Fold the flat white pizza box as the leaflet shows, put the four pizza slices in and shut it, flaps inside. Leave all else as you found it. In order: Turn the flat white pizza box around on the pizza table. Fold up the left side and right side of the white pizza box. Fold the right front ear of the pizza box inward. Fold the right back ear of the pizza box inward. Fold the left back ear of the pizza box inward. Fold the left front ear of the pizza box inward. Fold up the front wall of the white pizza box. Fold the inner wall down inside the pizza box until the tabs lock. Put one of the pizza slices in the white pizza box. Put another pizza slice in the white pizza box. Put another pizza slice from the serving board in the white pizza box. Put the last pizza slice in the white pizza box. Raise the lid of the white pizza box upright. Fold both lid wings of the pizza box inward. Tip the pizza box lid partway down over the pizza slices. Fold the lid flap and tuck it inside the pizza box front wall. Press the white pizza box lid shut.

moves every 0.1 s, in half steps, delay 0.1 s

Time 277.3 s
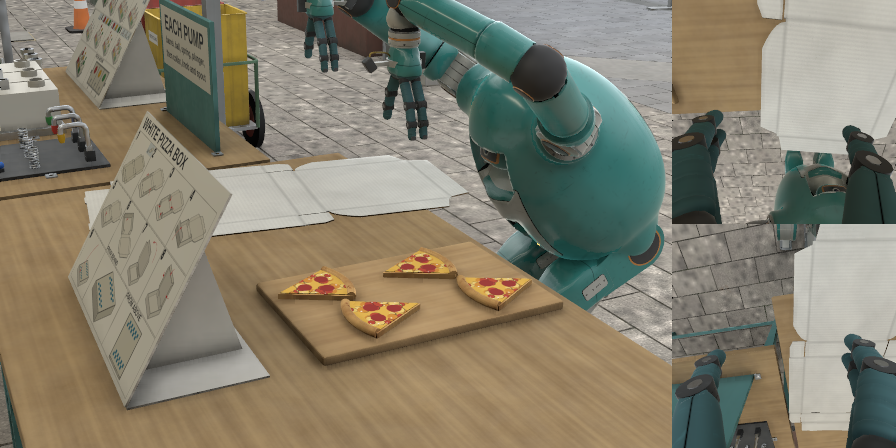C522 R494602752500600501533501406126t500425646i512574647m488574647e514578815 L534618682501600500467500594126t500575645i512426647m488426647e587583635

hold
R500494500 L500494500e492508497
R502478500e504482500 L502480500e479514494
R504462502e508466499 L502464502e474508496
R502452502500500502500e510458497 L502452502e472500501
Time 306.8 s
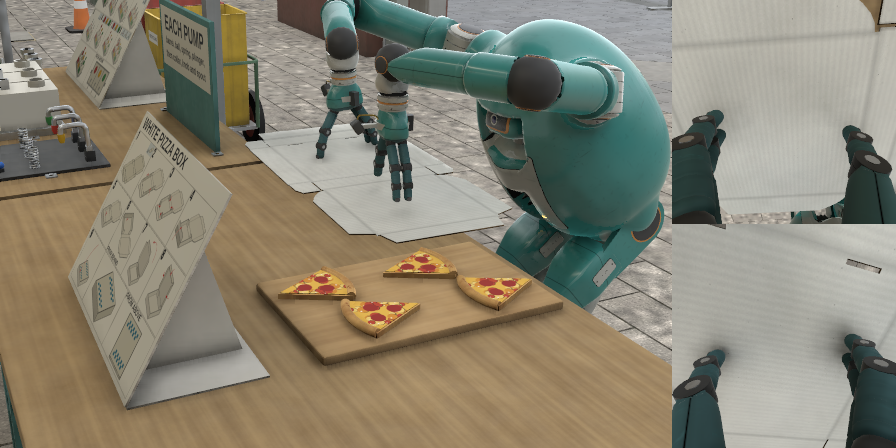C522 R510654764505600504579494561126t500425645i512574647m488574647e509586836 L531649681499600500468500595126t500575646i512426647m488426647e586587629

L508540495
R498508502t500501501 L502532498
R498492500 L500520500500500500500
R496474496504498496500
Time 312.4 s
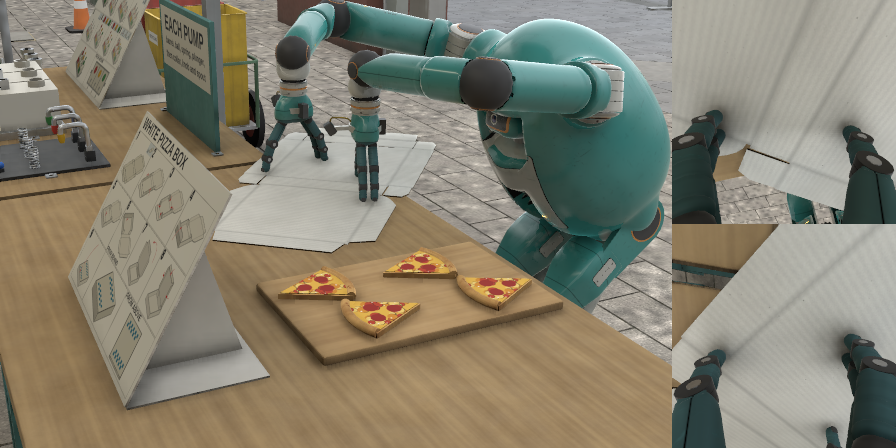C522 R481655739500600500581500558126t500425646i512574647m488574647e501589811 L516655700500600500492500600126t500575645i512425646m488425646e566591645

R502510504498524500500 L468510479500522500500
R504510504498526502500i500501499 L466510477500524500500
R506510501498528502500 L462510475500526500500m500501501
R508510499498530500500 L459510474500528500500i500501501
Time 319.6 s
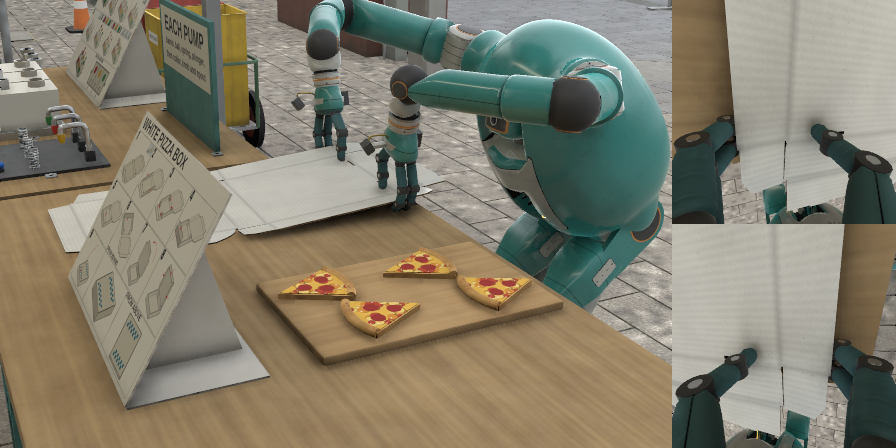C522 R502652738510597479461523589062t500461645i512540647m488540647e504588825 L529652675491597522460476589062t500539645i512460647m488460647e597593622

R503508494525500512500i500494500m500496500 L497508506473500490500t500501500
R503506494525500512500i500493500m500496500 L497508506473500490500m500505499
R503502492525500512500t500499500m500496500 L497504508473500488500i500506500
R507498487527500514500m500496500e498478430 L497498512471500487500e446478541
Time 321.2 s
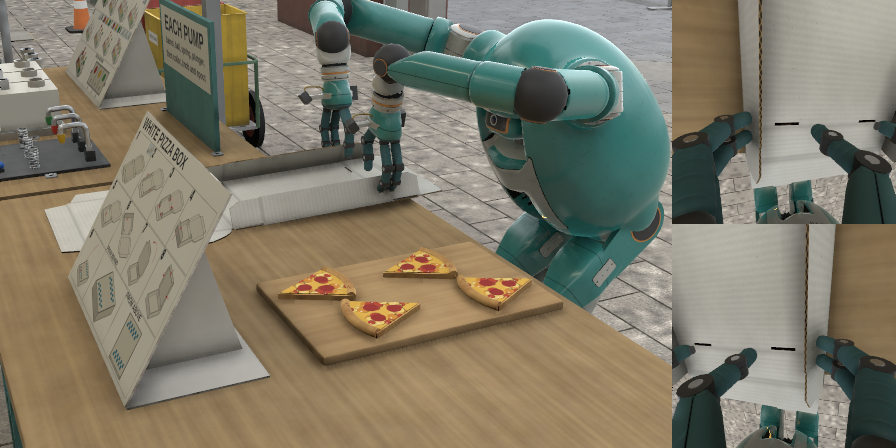C522 R507646724510597476461526588064t500461646i512541647m488542647e502587814 L522646688489596524460474588063t500539646i512459647m488458647e587593627

Rm500487499 L493506515i500513499m500514499
R502500498496498498500i500485499m500486499 L500498500504502500500
R493486517504498502500m500485499 L508484481496500496500i500515498m500516498
R485474535510500503500i500487498m500487498 L517476464490500497500m500513498e520476494
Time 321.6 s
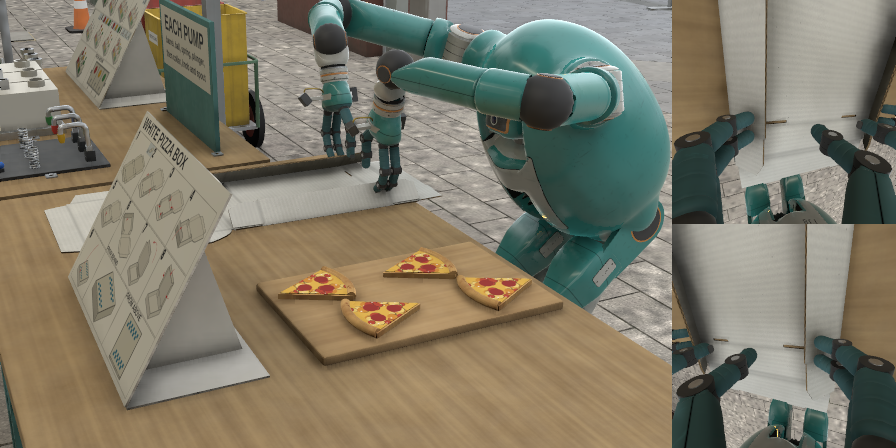C522 R507645724512595472461530587058t500461646i512536646m488536646e502587816 L522645688488595528461469587057t500539646i512465647m488464647e589593626

R480472548512500505500m500493499e512478525 L522472454488500495500i500506499m500507499e523472492
R483478558508500503500i500497500m500497500e516480539 L505474465485500493500i500502500m500503500
R492488567506500501500i500500501m500501500 L473476490481500490500i500499500m500499500
R501500578504500502500i500506501m500505501 L447492513477500490500i500494501m500496501
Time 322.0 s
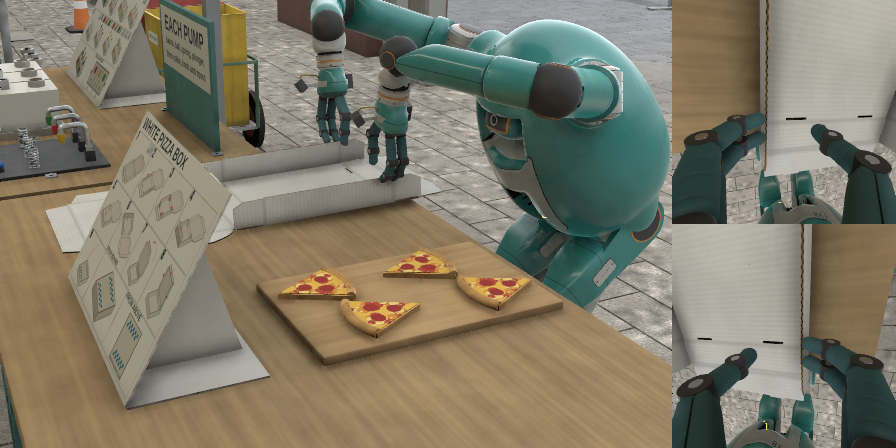C522 R503640735509598480460522589050t500461646i512527645m488528645e505583824 L524639680492598517460481590050t500539646i512472645m488472645e587587628

R507504582i500509501m500508501 L436516522479500492500i500492501m500492501
R514506583i500508501m500508501 L434536520483500493500i500492501m500492501
R513506581 L435548516487500493500
R510506563i500503500 L453542512490500497500
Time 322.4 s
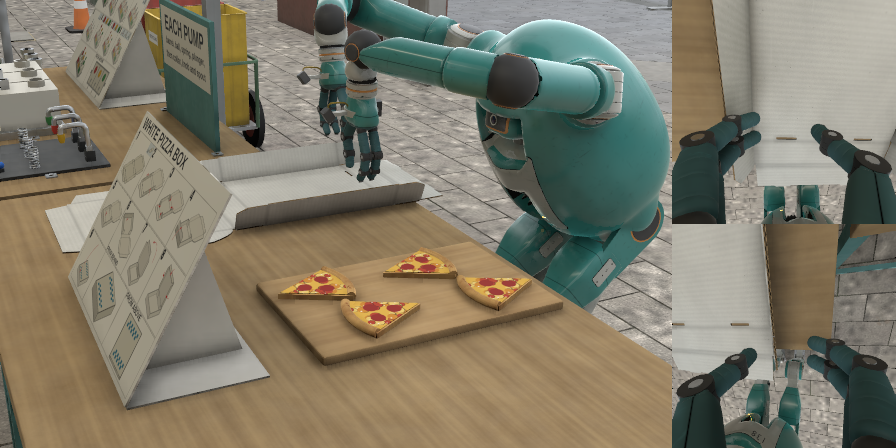C522 R505641753508598481460521589058t500461646i512536647m488536647e513584841 L510644684499600503459497591058t500539646i512464646m488464647e571589641

R505504530 L478520506
hold
hold
hold
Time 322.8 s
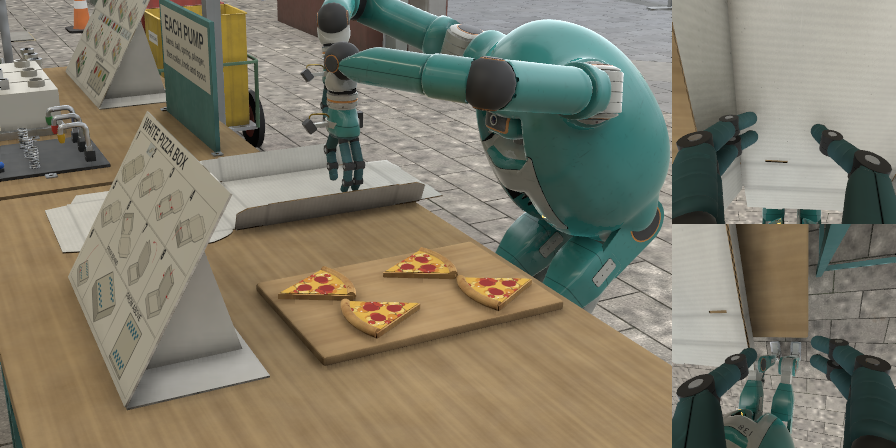C522 R506641759508598481460521589059t500461646i512538647m488537647e515584844 L506648685500600500459500591059t500539646i512463647m488463647e568590644

R500512502 L494516503500502500500
R500524504 L490534503
R498528504500502500500 L490536503500502498500
R498528502 L494530501500502500500
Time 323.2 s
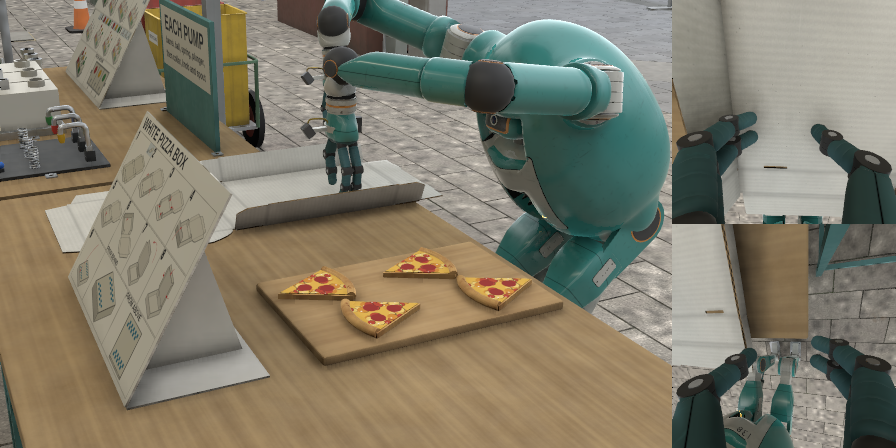C522 R506645760508598481460521589059t500461646i512538647m488537647e515586845 L504653685500600500460500592059t500539646i512462647m488463647e567593645

R500528502500502500500 L498524500
R502528500 L500522500
R513518485 L500524500
R523506468e486492473 Lm500500501
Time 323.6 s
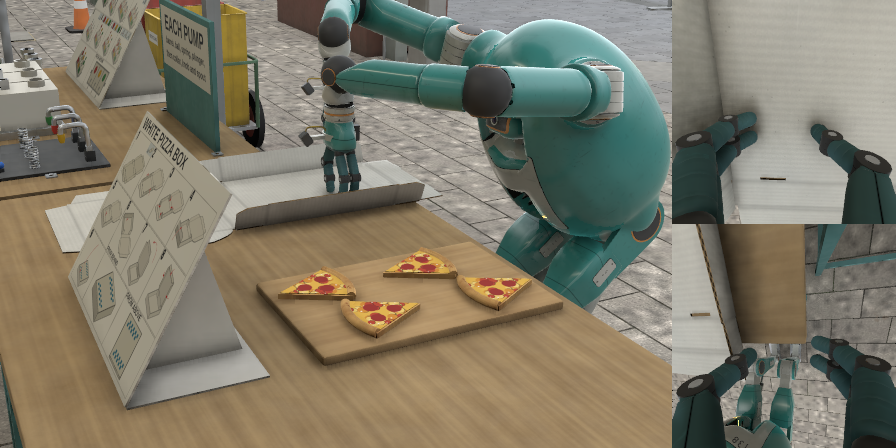C522 R507650760508598481462521590059t500461646i512538647m488537647e514587844 L504654686499600499461501592059t500538646i512462646m488462646e566594645

R520498456 Lt500501500m500500501
R512496451
R499496450502500500500 Li500501501
R487498451504500502500t500499499
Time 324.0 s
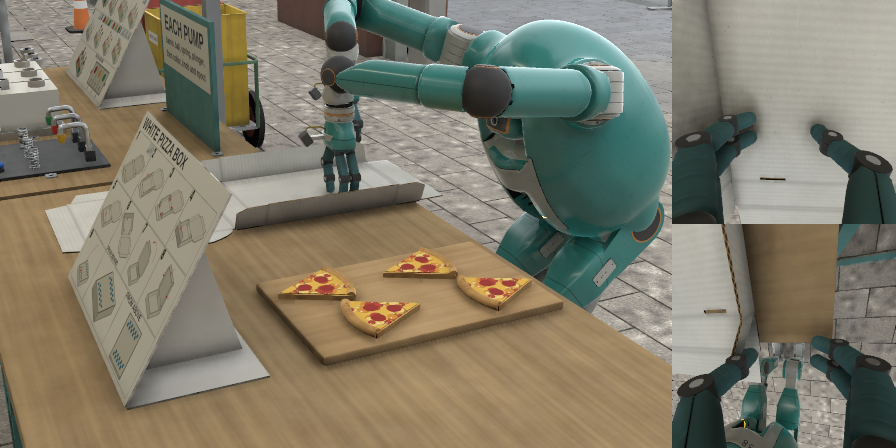C522 R511650752508598481462521590059t500462646i512538647m488537647e510586838 L504655686499600499461501592059t500538645i512462646m488462646e566594645

R476496454508502503500
R468496459512502505500 Lm500500502
R459498470517500507500t500498500
R454500478517500507500
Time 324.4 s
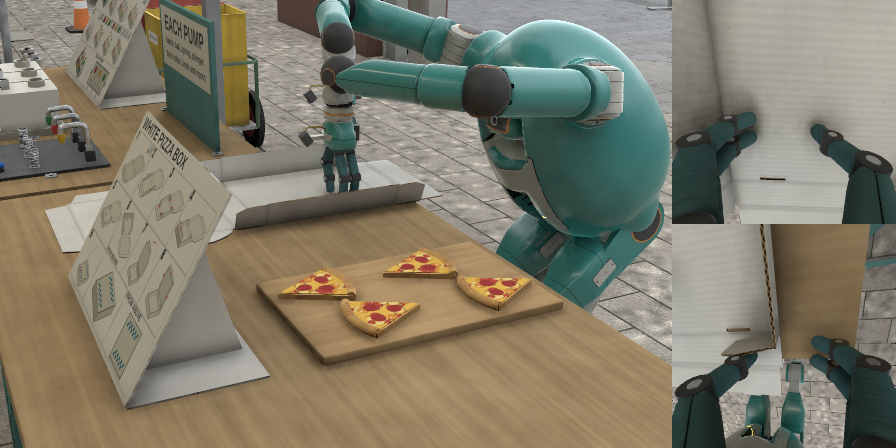C522 R506649741505599488461513591059t500462645i512538647m488537647e504585821 L504654686499600499461501592059t500538645i512462646m488462646e566594645

R451502488515500507500 Lt500501501i500501501
R452502498515500507500
R459504508
R469506515e503496508 Lt500502500
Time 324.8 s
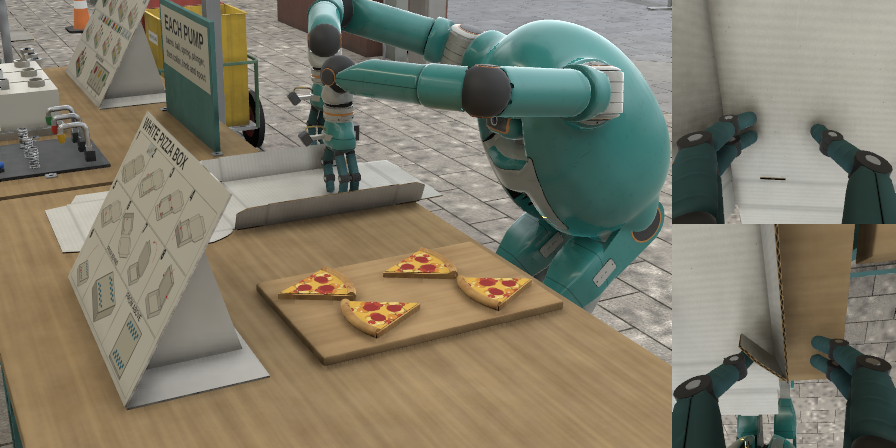C522 R497649740501600499461501592060t500460645i512538647m488537647e502585815 L504654686500600499461501592059t500538646i512462647m488462647e566594645

R478504518t500501501 Li500501500
R485498511
R496478502
R501454492t500502500
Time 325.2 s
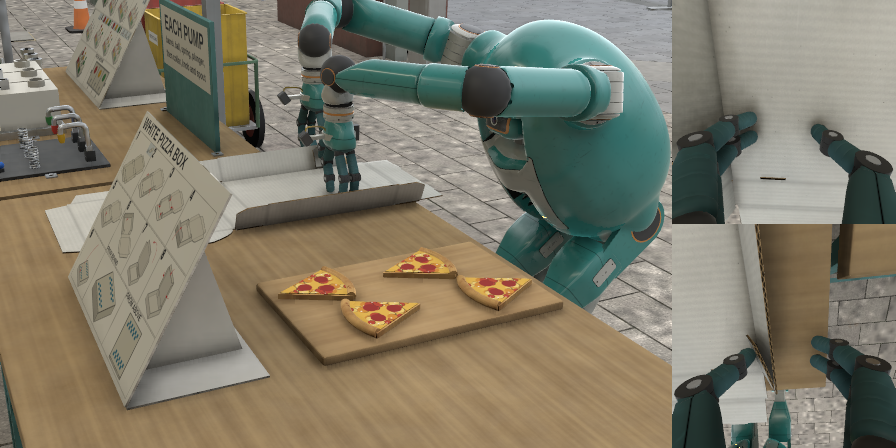C522 R492649743500600500461500592061t500460646i512538647m488537647e503584817 L504654685500600498461501592059t500539645i512462647m488463646e566594645

R481448488496500504500
R451458486493500509500
R422478487489498511500
R406496484485498513500 Lt500501501m500499501
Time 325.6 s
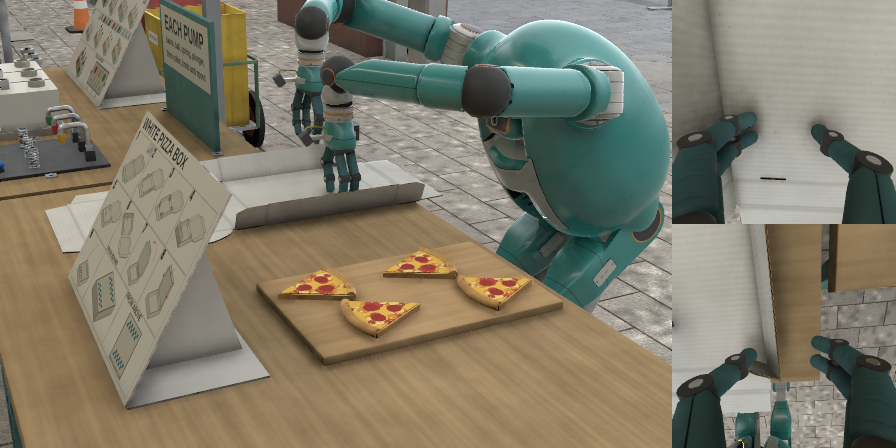C522 R485639740496600496461502592059t500461646i512538647m488537647e504582816 L504654685500600498461501592059t500539645i512462647m488463646e566594645

R398506483483498516500e495510494
R398506481484498518500
R398506481484498518500
R398508483484498518500
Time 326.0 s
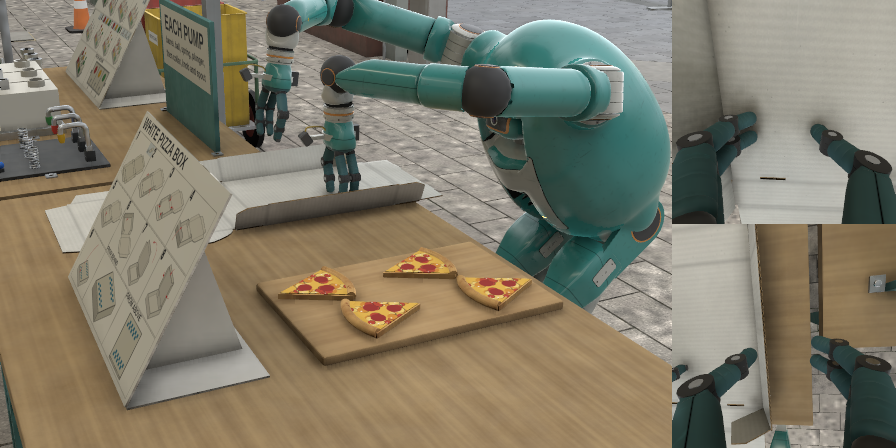C522 R463639736485597483458509591059t500461646i512538647m488537647e502586814 L504654685500600499461501592059t500538646i512462647m488462646e566594645

R398508483484498518500
R398508483484498518500 Lt500502500
R398508481484498518500 Lm500499501
R402510483485498515500 Lm500499502
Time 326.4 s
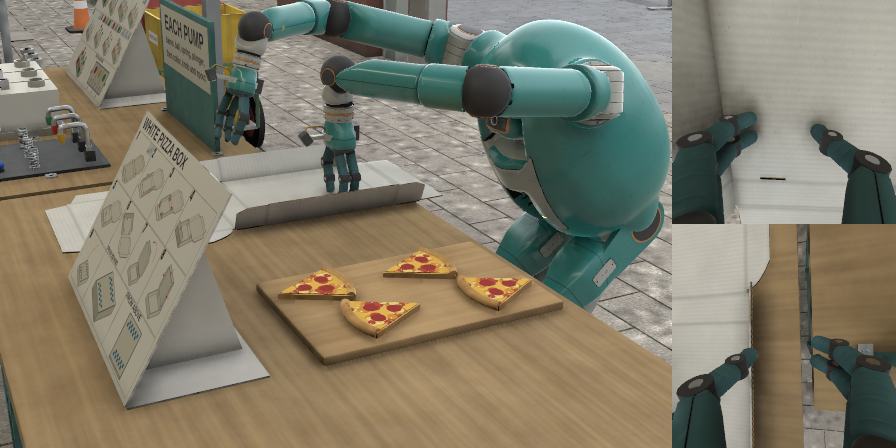C522 R441640732474592471455515588059t500461646i512538647m488537647e500591808 L504654685500600499461501592059t500539646i512462647m488463646e566594645

R428528486489498511500 Lm500498502
R457542490493500509500
R481544486496500504500
R496540476
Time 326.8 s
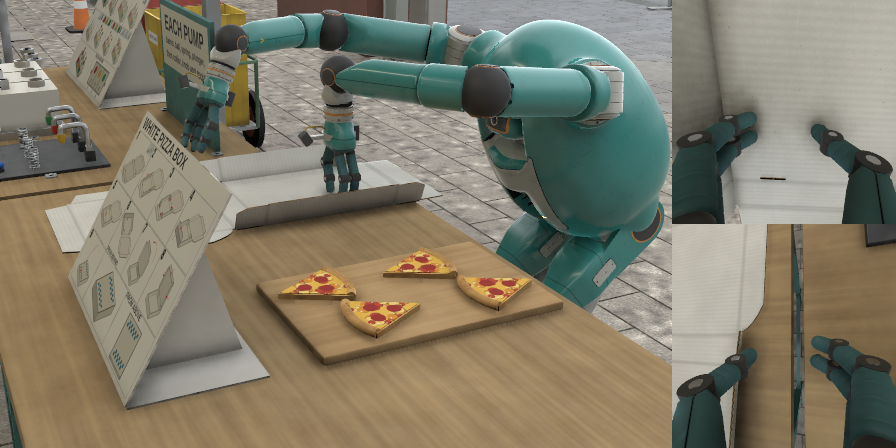C522 R427647729467587464453518587059t500461646i512538647m488537647e499598803 L504654685500600499461501592059t500539645i512462647m488462646e566594645

R505524463502500496500
R510508455501502494500
R520498452503500494500
R528500459505500491500t500499500
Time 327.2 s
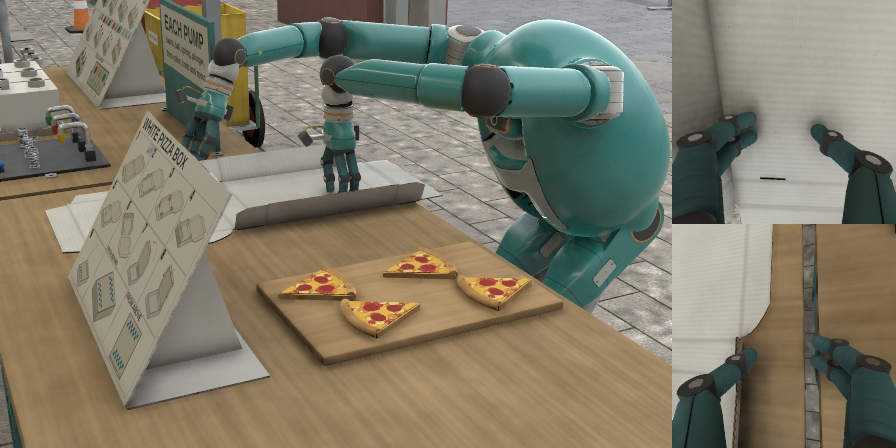C522 R429650721470588465454519587058t500462646i512538647m488537647e499599795 L504654686500600499461501592059t500539645i512462647m488462647e566594645

R537500466507502489500
R542498474511502491500t500498500e506478479 Lt500503501
R547498486515502493500 Li500502500
R550498497519504492500t500497499
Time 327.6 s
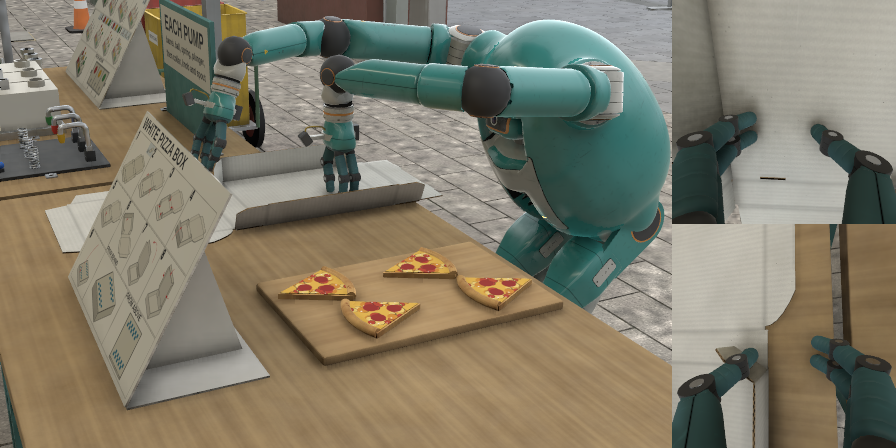C522 R436649716475592470456517588058t500463646i512538647m488537647e500597790 L504654686500600499461501592059t500539645i512462647m488462647e566594645

R545500510523506490500
R540502520523504488500
R531504527521502486500
R521504534519502486500
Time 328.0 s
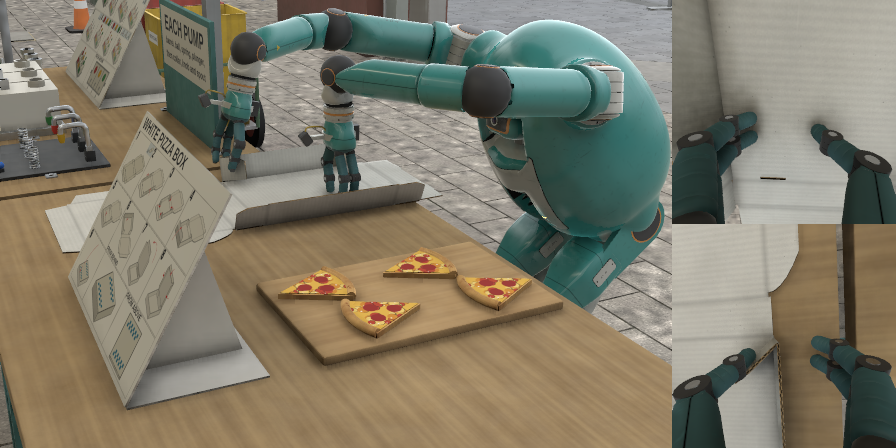C522 R448649719482598488460504592061t500459645i512538647m488537647e501592788 L504654685500600499461501592059t500539646i512463647m488463647e566594645

R511506531513502489500t500501501 Li500501500m500497502
R503506530507500489500
R496504524t500502501
R493502517 Lm500497501
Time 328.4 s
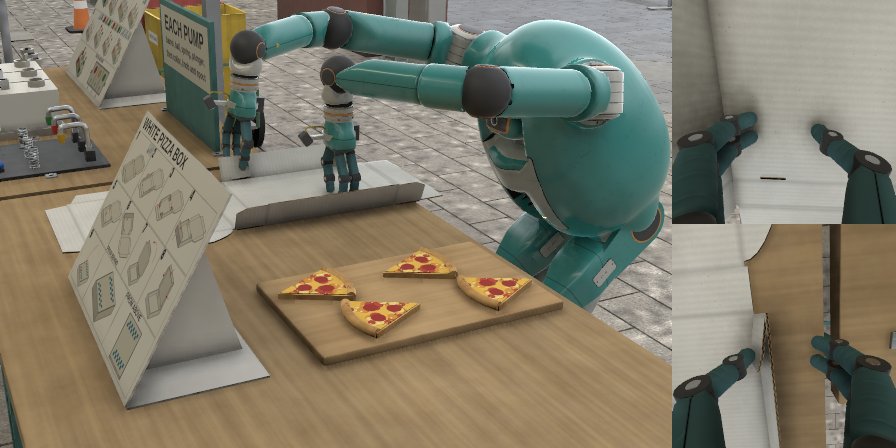C522 R451650725489599496461500592061t500459646i512538647m488537647e501592789 L504654685500600499461501592059t500539646i512463647m488463647e566594645

R495504509t500504500
Lt500503500
hold
Rt500504499
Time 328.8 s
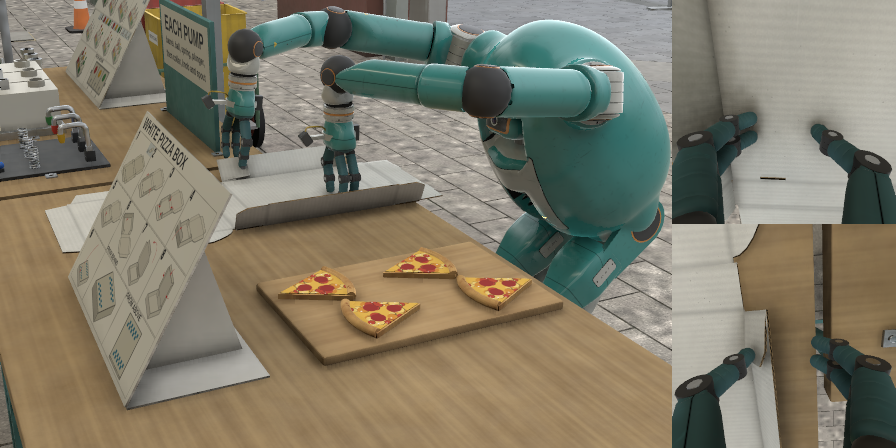C522 R450650727490599496461500592062t500459646i512538647m488537647e500592790 L504654685500600499461501592059t500539646i512463647m488463646e566594645

Rt500505499
Li500500499m500496502
Li500500499
R498500498t500499500i500504500m500505500 Li500499500
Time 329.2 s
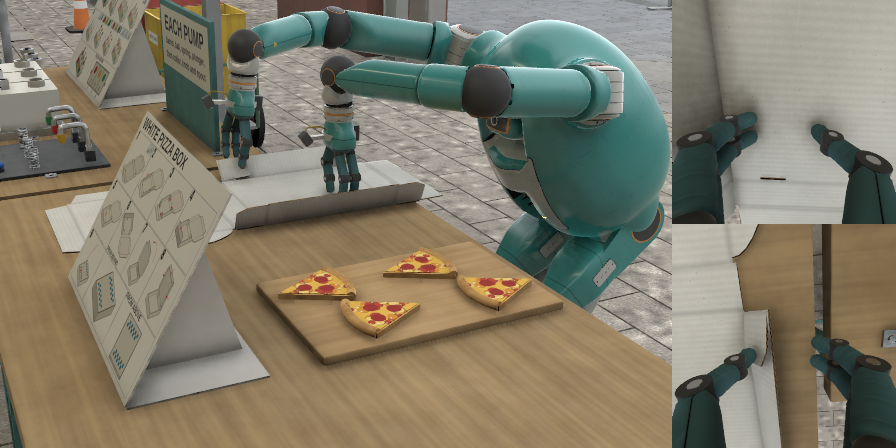C522 R450650728490599496461500592060t500461645i512538647m488537647e500592790 L504654685500600499461501592059t500539645i512463646m488463646e566594645

R499490492t500489500i500513500m500513500 Li500499501
R499480484498500502500t500478500i500520500m500521500
R501468484t500467498i500524500m500524500
R501460492t500472498i500521500m500525499 L500520500
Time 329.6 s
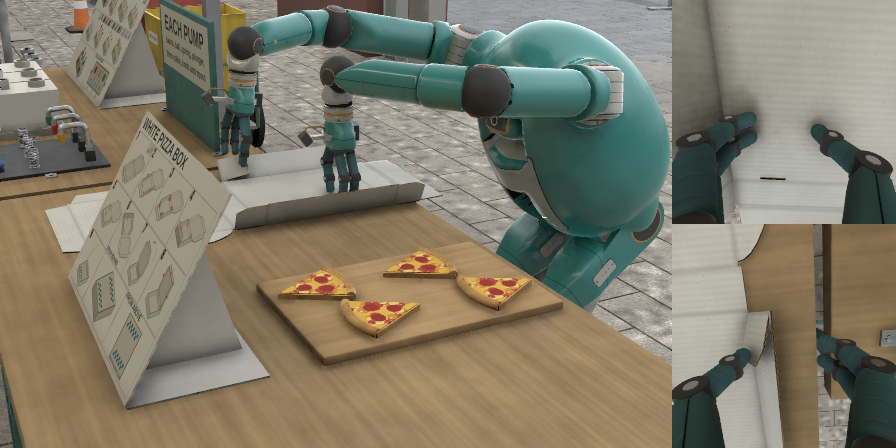C522 R450647726489599495461500592082t500450646i512549647m488549647e501591789 L504654686500600499461501592059t500539645i512462646m488462646e566594645

R507458491t500486500i500514500 L500500500
R515462485502500498500i500509499 L500474498
R528476475502500496500m500502500 L500450498t500499500
R539490468502500496500 L500440498m500502499e506464503
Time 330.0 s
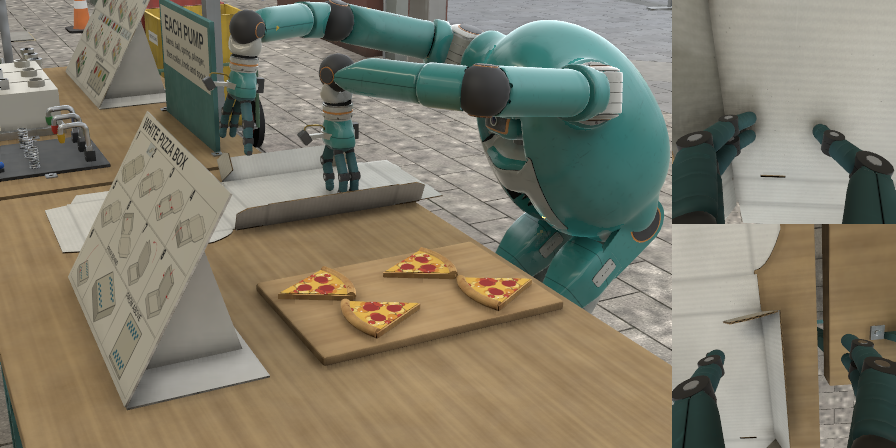C522 R452639724489599496461500592126t500425645i512572647m488574646e502587787 L504652685501600499461501592063t500541646i512462647m488459648e566593645

R543500464502500496500 L495444488502500504500t500498500m500503499
R541504464502500496500i500501500 L484450473501500508500m500503499
R541506464501500494500 L467470451501502512500
R541506466501500494500 L456490432500502518500
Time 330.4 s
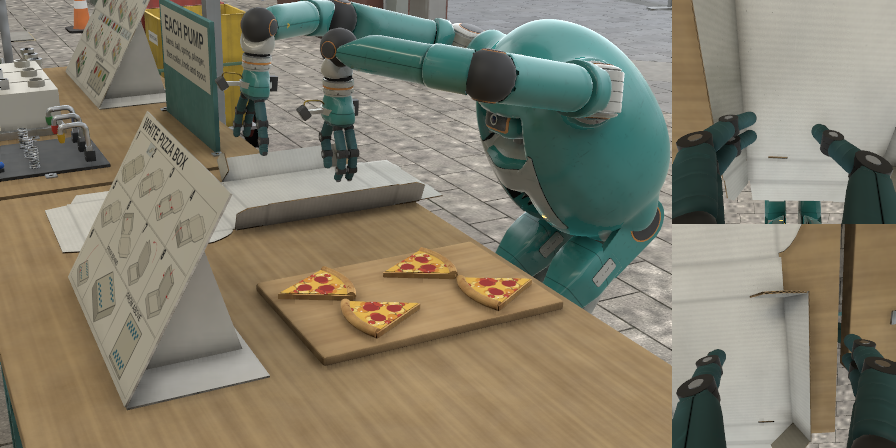C522 R462638715493600497461500592126t500425646i512574646m488574646e503586781 L501639681496600500461498592061t500539646i512462647m488462647e569586644

R541506466504500496500 L451502422500502520500
R543504464504500496500 L449504420500502522500
R541504464501500494500 L451506420500502522500
R539506466501500494500 L451506422500502522500
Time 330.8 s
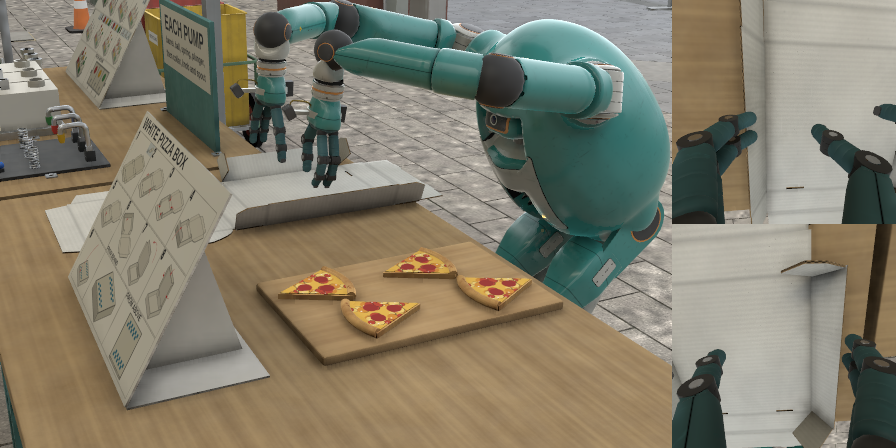C522 R472639708497600499461499592126t500425646i512574647m488574646e505586776 L490639664481598501463492593060t500539646i512462647m488462647e572590640

R535512471 L449506422500502522500
R528520477500500496500 L451506422500502520500
R519530486 L451506422500502520500
R507534493 L449506424500502522500
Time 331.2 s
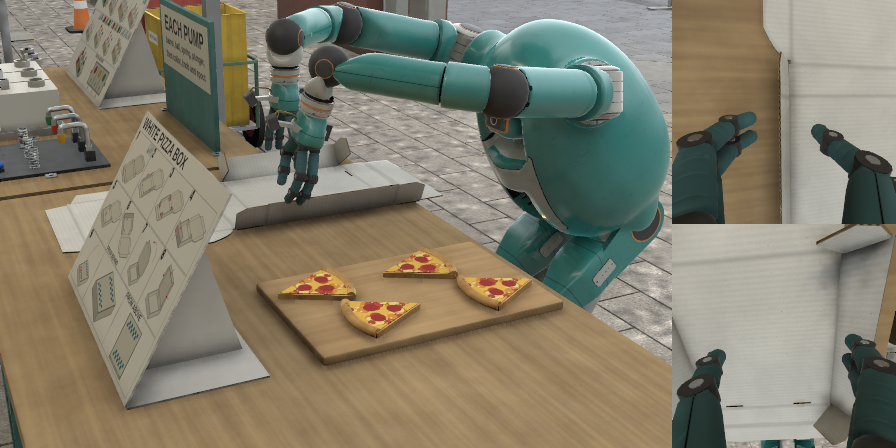C522 R479642702500600500461500592126t500425646i512574647m488574646e506588772 L478640647466594502467486593060t500539646i512462647m488462647e572594638

R500534498 L449506424500502522500
R500532500 L453504428498500520500
R500520500 L472504456499500512500
L491502487
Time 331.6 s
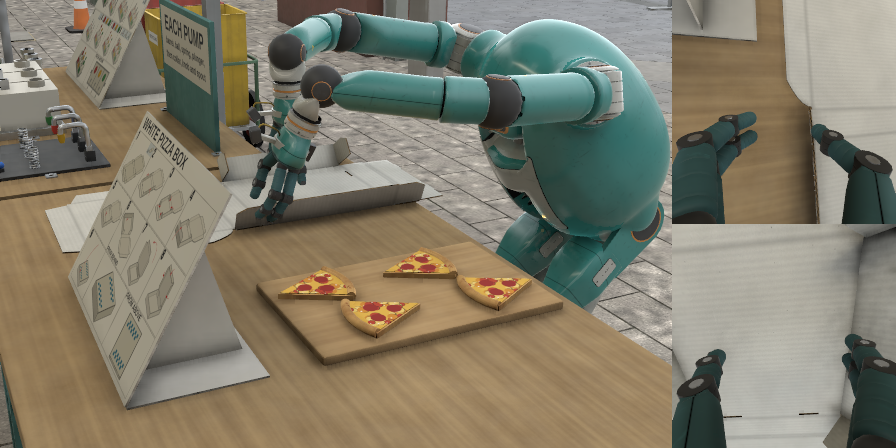C522 R479649702500600500461500592126t500425646i512574647m488574646e505591772 L468641631452588502470482594060t500539646i512462647m488462647e569598641

R500500500 L500500498498500502500
hold
L500500500
hold
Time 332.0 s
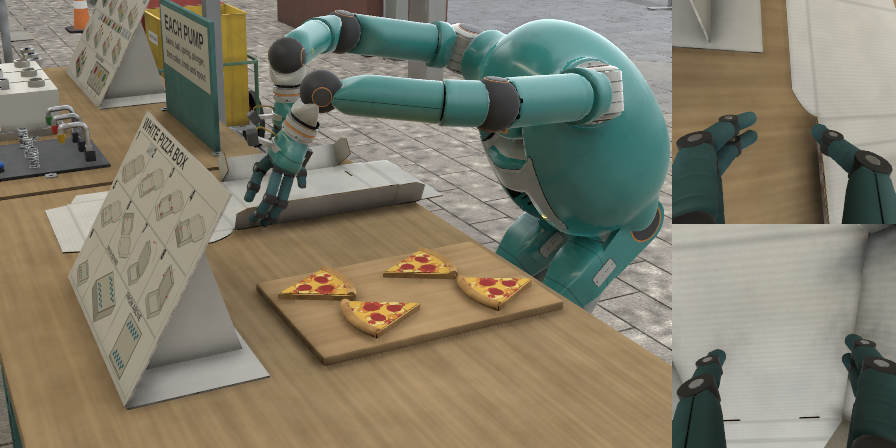C522 R479649702500600500461500592126t500425646i512574647m488574646e505591772 L467641630451587502471482594060t500539646i512462647m488462647e570598640

hold
L500500502
L498500502
hold
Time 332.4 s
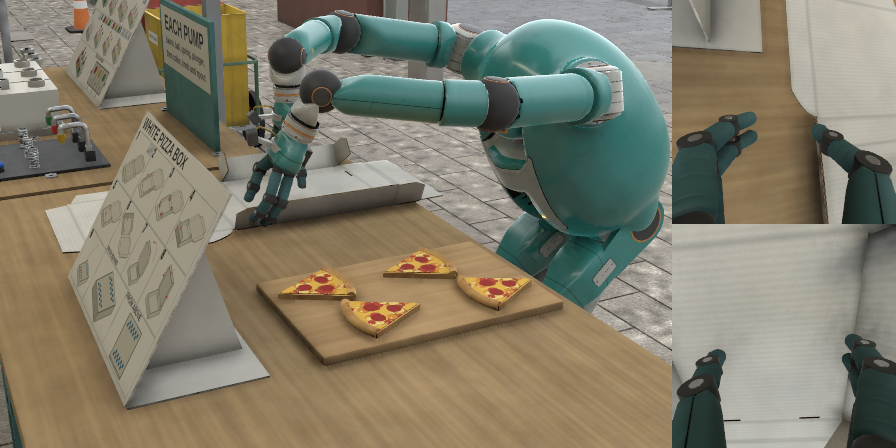C522 R479649702500600500461500592126t500425646i512574647m488574646e505591772 L467641630451587501471482594060t500539646i512462647m488462647e569598640

hold
hold
R500522500 L502518500
R500542498 L504536500
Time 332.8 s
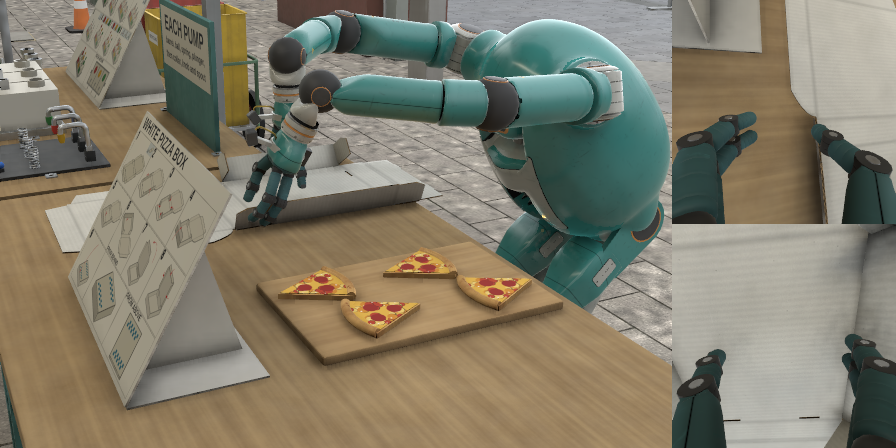C522 R479651702500600499461501592126t500425646i512574647m488574646e505592773 L467642631451587501471482594060t500539646i512462647m488462647e569599640

R500544498502500500500 L504546498502500500500
R500532498 L500540502
R500522500 L488524517502500498500
L473508535502500496500
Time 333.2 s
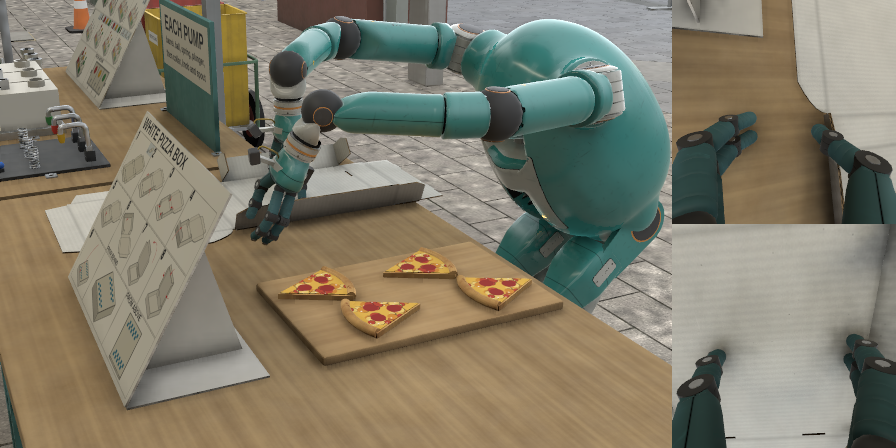C522 R479656701499600500461500592126t500425646i512576646m488576646e505594772 L467650632451587502470481594060t500539646i512462647m488462647e569603640

Ri500498501 L474500545501500494500
Rt500499499i500497501 L484500550503500490500
Rm500497501 L499500550503498488500
Rm500497502 L509496549499498486500
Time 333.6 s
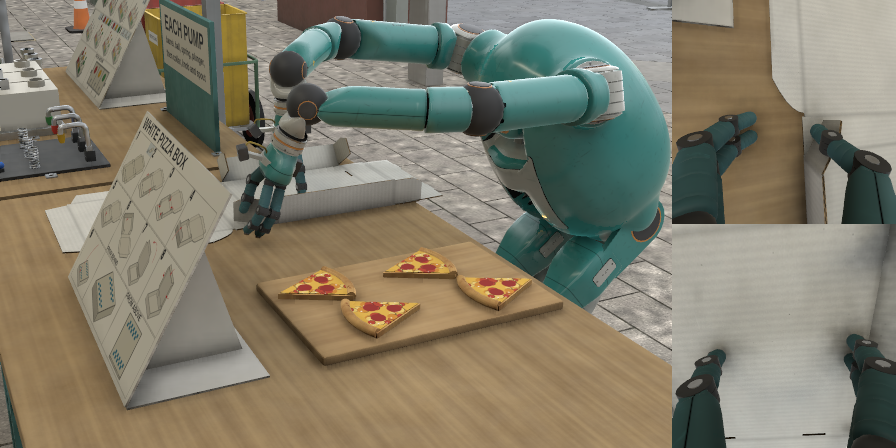C522 R479656701499600500461499592126t500425645i512576646m488576646e505594771 L464650642457590504469481593059t500538646i512462647m488462647e563602648

Ri500496502 L520496544495496484500
Rm500496502 L530496537492496483500
Rm500496502 L539498527492496479500
Rm500496502 L544500518494494474500
